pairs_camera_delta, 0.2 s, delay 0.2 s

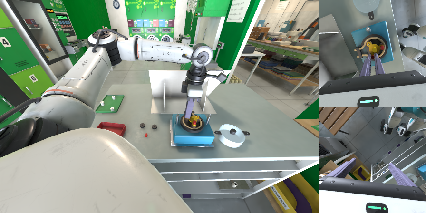R 466 216 28, 0 78 63, -67 -47 58, 128. L 132 36 504, 0 78 63, -18 62 -77, 13. Base. Head 48 39. Camera 1324, 0 -78 -63

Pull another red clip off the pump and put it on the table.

R: position x=+0 y=+0 z=+0 | L: position x=-12 y=-31 z=-27 grip=-5 | base forward=+0 left=+0 turn_left=+0.0
